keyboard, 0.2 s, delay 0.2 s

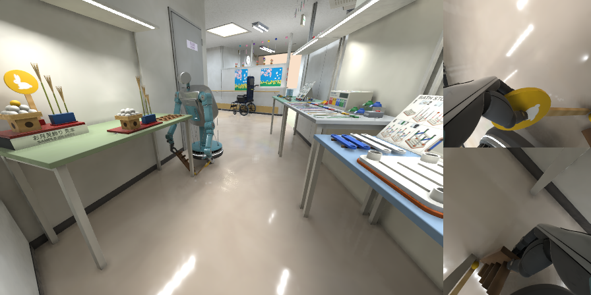R -564 779 1823, 75 60 -28, -55 80 23, 7, tips 14 32 124, 19 53 125, 4 55 125. L -161 838 1661, -45 62 64, -81 -58 0, 3, tips 17 -34 124, 25 -51 125, 4 -54 125. Base. Camera 1036, -1 37 93, 100 1 0

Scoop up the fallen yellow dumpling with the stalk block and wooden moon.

R> d2 s1 x7 L> a3 f1 w1 x3
